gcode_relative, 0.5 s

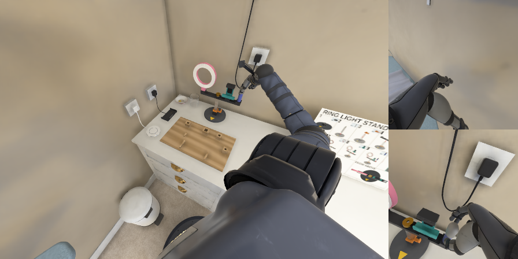R 425 -720 270, 34 3 -94, 31 -95 8, 41, tips 15 18 124, 24 75 126, 6 74 125, -10 41 62, -22 40 55. L 427 500 429, 76 -21 -61, -26 -96 0, 96, tips 15 12 123, 21 -106 124, 4 -106 125, -13 -107 122, -28 -104 102. Base. Head -42 49. Camera 108 -52 703, 48 -43 -76, -67 -74 0

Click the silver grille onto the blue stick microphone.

T1 G91 G1 X-8.1 Y5.1 Z35.3 A0.0 B0.0 C0.0 S68.8
T1 M100 (thumb) -0.1 -13.1 0.0
T1 M100 (index) 0.0 14.0 -0.8
T1 M100 (middle) 0.0 15.1 0.1
T1 M100 (ring) 0.1 -0.1 2.5
T1 M100 (little) 0.2 -1.8 2.1
